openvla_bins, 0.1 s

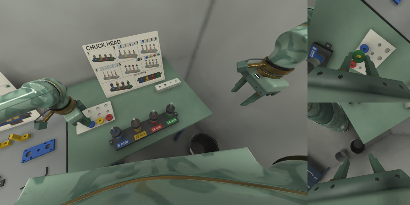R 342 -25 406, 0 55 84, -11 -83 54, 58. L -318 85 477, 0 55 84, -71 -59 38, 37. Base. Camera 541, 0 -55 -84

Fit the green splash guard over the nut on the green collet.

128 128 128 128 128 128 134 145 122 123 128 128 128 63 128 128 128
